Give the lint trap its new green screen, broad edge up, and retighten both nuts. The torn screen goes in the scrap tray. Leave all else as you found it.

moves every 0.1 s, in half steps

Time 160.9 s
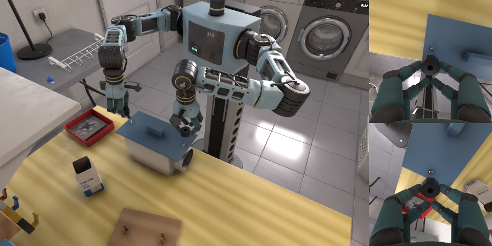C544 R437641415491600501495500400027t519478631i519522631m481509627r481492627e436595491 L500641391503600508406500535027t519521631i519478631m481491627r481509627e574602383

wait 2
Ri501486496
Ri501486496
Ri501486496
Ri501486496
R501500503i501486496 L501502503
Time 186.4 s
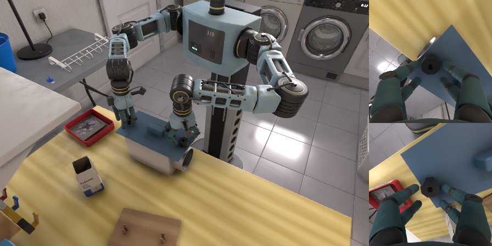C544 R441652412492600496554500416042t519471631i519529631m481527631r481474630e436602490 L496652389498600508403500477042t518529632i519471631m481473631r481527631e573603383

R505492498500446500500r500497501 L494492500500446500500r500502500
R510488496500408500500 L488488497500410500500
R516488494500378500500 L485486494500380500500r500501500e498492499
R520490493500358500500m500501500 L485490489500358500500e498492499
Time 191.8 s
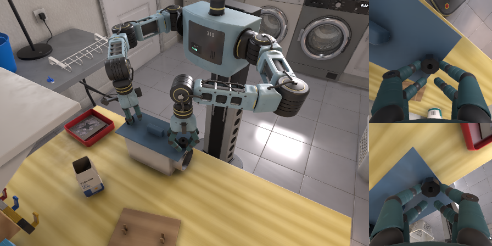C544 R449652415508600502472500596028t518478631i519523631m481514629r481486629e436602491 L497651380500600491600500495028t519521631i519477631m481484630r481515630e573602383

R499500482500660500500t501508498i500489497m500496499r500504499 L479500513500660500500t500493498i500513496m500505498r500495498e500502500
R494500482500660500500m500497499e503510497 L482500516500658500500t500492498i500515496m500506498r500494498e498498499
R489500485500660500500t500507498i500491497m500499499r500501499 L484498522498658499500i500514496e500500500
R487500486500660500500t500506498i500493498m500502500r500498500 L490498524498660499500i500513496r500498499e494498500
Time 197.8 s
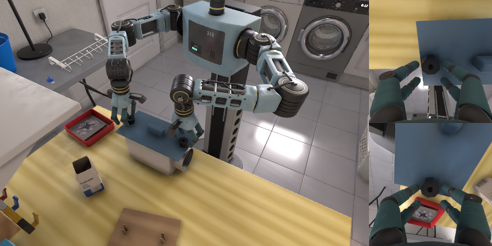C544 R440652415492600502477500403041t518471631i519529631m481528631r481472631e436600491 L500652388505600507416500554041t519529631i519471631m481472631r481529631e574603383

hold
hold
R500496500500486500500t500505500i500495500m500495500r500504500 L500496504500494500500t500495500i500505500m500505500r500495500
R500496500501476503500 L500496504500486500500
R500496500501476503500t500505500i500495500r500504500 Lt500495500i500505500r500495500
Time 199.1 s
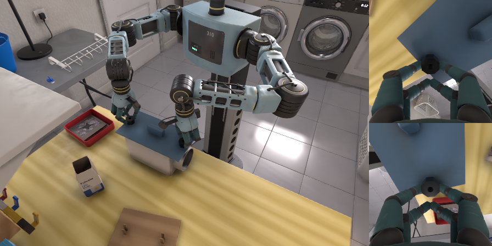C544 R442652418494600507423500436026t518479631i519521631m481505625r481494625e436600491 L502652386508600503470500595026t519521630i519478631m481494625r481505625e574603383

R521498511500652500500t500513495i500480492m500498499r500501499 L501498481500650500500t500485495i500524491m500506498r500495498
R523498507498652499500t500510497i500484494m500502501r500498501 L495498481500650500500t500487496i500521493m500503499r500497499
R523498503499652502500t501509497i500486495m500503501r500496501 L492498484500652500500t500489497i500518494m500499500r500500501
R522498499499652502500m500503502r500497502 L487498486500652500500t500491498i500515495m500498501r500502501
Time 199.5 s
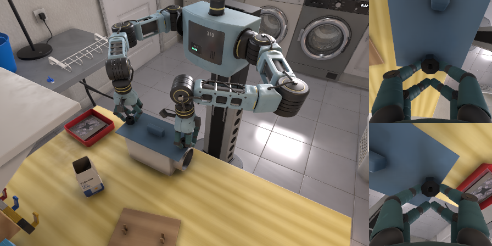C544 R445652419501600508401500512027t518478631i519522631m481507626r481492626e436601490 L501652382507600496548500588027t519521631i519478631m481493627r481507626e574602383

R519498495500654500500m500502501r500498501 L483498489500652500500t500492498i500513496m500496501r500504501e494494500
R517498490498654499500t500510497i500484495m500499500r500501500 L482498492500652500500t500493499i500512497m500496502r500505502
R514498488498654499500i500484494r500502499 L480498496498652499500t500494499i500510498m500495502r500505502
R511498485499652502500 L478498501498650499500i500510497
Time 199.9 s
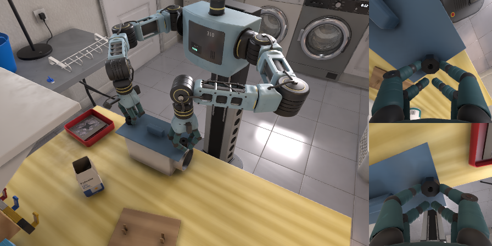C544 R448652417507600505441500581027t519478631i519522631m481508627r481491627e436602491 L498652380502600492597500525028t519522631i519477631m481489628r481511628e574602383

R505498483499652502500 L478498506500650500500
R501498481499652502500 L478498510500650500500t500495499i500509498m500497501r500503501e498496499
R497498481500652500500 L481498514500652500500t500496499i500508498m500497501r500503501
R494498484500652500500i500485495m500501500r500499501 L484498517500652500500i500507498m500497501
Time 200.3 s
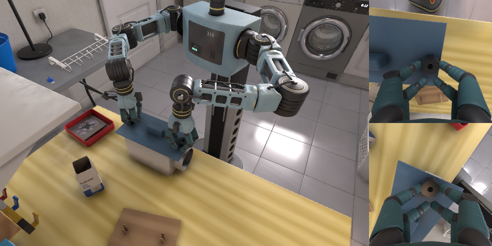C544 R449652413508600499518500598027t518478631i519522631m481507627r481492626e436603490 L495652381496600493585500448028t519522631i519477631m481486629r481514629e574602383

R488498486498652499500 L487498521500652500500
R485498489499652502500e502508501 L491500522499652502500t500495499i500509498
R482498492499654502500 L494500524499650502500i500510497m500501499r500499499
R480498496499654502500 L500500526500650500500t500495498i500511497m500502499r500498499
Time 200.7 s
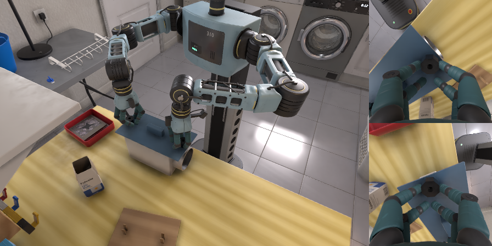C544 R447652410504600493584500554027t518478631i519522631m481508627r481491627e436604491 L493652384492600498521500402028t519521631i519477631m481485630r481515629e574602383

R478498500499652502500 L504500526500650500500
R479498504499652502500m500499499r500501499 L510498524500652500500e494498500
R479498509500652500500 L512498523500652500500t500492498i500515496m500505499r500496499
R480498511497652501500 L516498518500652500500t500488497i500519494m500509497r500491497
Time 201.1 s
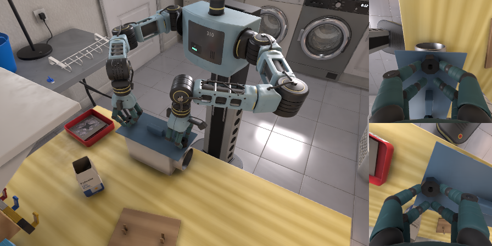C544 R443652410498600492597500476027t518479631i519522631m481508626r481491627e436604491 L493652387493600505444500417027t519522631i519478631m481487629r481513629e574602383

R481498514497650501500i500483494 L519498517500648500500t500487496i500520493m500509496r500491496
R485498515499632502500t500511497i500482494m500499500r500501500 L519498512500630500500t500489497i500518494m500505498r500495498
R489498515500608500500 L516498509500606500500t500491498i500514496m500498501r500502501
R495498511500572500500 L511498505500570500500t500493498i500510497m500494502r500506502
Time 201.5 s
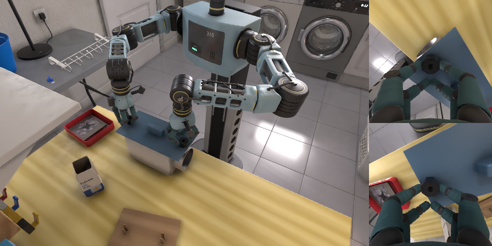C544 R441652412493600496556500417027t519478631i519522631m481507626r481492626e436604491 L496652389498600508403500475027t519522631i519478631m481493627r481507627e574603383

Lt499494499i500508498m500493503r500507503
Rt500510497i500484494m500501500 L503500503500516500500t499495499i500507498m500493502r500507502
Ri500485495r500499500 Li500507498r500505502
Rt500509498m500502501r500498501
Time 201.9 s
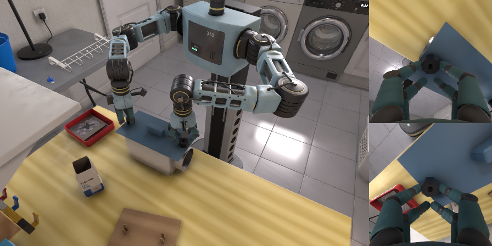C544 R440652413492600497541500409027t518478631i519522631m481508626r481492627e436604490 L497652389499600508400500492028t518522631i519478631m481485629r481514629e574603383

Ri500486496 Lt500494499i500510498m500501500r500499500
Rt500510497i500485495r500499500 Lt500492498i500512497m500504499r500496499
Li500513496r500495498
Li500511496m500502499r500498499
Rt500509497i500486495 Lt500494498i500509497m500499500r500501500
Lt500495499i500507498m500497501r500504501
Lm500496501
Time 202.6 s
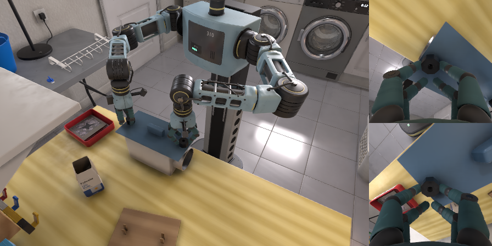C544 R440652413492600497541500409027t518478631i519521631m481509627r481490627e436604490 L497652389499600508400500492028t519522631i519478631m481486629r481514629e574603383

Rt500508498i500489497 Lt500496499i500506498m500499500r500501500
Rt500503499i500496499 Lt500498500i500502500m500501500r500499500
Rt500499500i500501500m500501500r500499500 Lt500501500i500499500
Rt500497500i500503500m500503500r500497500 Lt500503500i500497500m500498500r500502500
Rt500495500i500505500m500506501r500494501 Lt500505500i500495500m500495500r500504500
Rt500493500i500507500m500514503r500487503 L501498503t500508500i500493500m500488501r500512501
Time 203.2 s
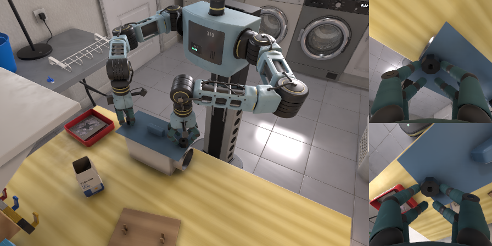C544 R440652412492600497541500409036t518473631i519526631m481513628r481487627e436604490 L497652389499600508400500492036t519526632i519474631m481483629r481516629e574603383

Rt500496500i500504500m500515503r500486503 Lt500504500i500496500m500489502r500512502
Rt500499500m500513503r500488503 Lm500491501
R500498504500496500500r500492502 L498498504500496500500r500506501
R502496501500474500500m500504501 L497494503500474500500m500497500e498490499
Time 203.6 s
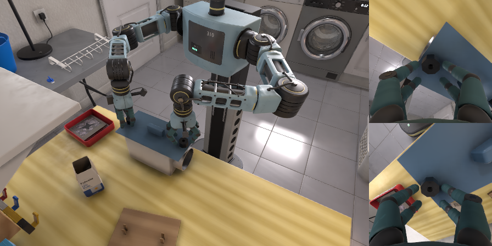C544 R440652413492600497542500409041t518471631i519528631m481527631r481473631e436604490 L497652389499600509400500491042t519529632i519471631m481473631r481527631e574603383

R503492497500446500500m500502500 L493490501500446500500
R509488493500408500500m500502500 L488488497500408500500
R515486491500376500500r500499500 L484488496500378500500
R519490491500356500500 L484490491500358500500
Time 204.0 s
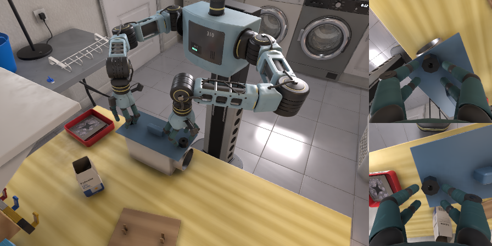C544 R442650411495600494580501440041t518471631i519528631m481529631r481472631e436603490 L495650388496600507416500445042t519529632i519471631m481472631r481528631e574602383

R520494493500346500500 L484494487498348499500
R522498499500344500500 L487496484498344499500e498494499
R523498503501342498500 L490498483500342500500
R523500507501342498500 L497498481499342502500
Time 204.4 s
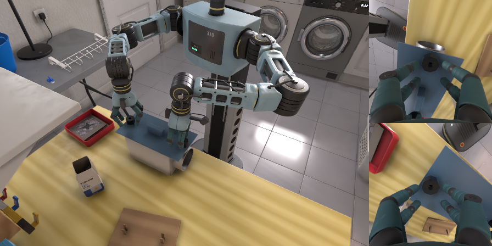C544 R445650410501600492598500519041t518471631i519528631m481529631r481471631e436603490 L493650385492600501484500401042t519529632i519471631m481472631r481528631e573601383

R521500511501342498500 L501498481499342502500
R519500517500342500500 L508498482500342500500
R516498520498342499500 L511498483500342500500e494496500
R511498524500342500500 L515498485500342500500e494494500
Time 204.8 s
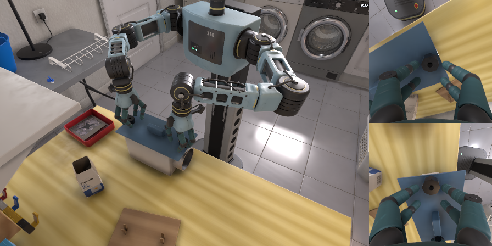C544 R448650412507600496551500586041t518471631i519528631m481529631r481471631e436603490 L494650382494600495563500423042t519529632i519471631m481472631r481528631e574601383

R506498526501342498500 L517498490500342500500e494494500
R502498527501342498500 L520498493498342499500e494496500
R498498525501340498500 L523498497498340499500e496496498
R494498526501340498500 L523500501498340499500
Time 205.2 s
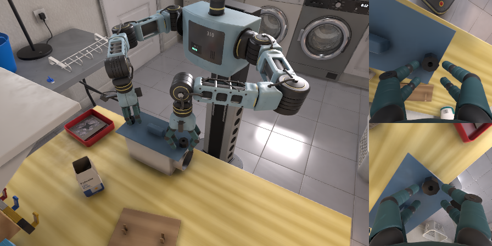C544 R449650416508600503469500595041t518471631i519528631m481529631r481471631e436602490 L497650380500600492600500497042t519529632i519471631m481472631r481528631e574600383

R490500524500340500500 L523500507500342500500
R485498520500342500500 L521498513499342502500
R482498516500342500500 L519498517500342500500
R479498513501342498500 L516498520500342500500
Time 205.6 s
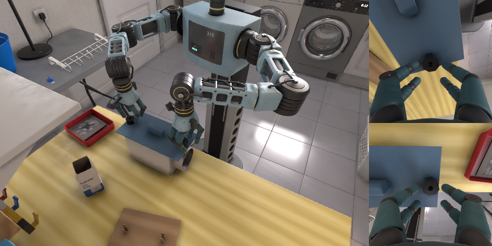C544 R446650418503600508408500539041t518471631i519528631m481529631r481471631e436601490 L500650382506600495568500573042t519529632i519471631m481472631r481528631e574601383

R477500508501342498500 L512498523500342500500e494500500
R477500503501342498500 L507500525498342499500e494496500
R477500497500342500500 L503500525498342499500
R479502493500342500500 L498502525500342500500
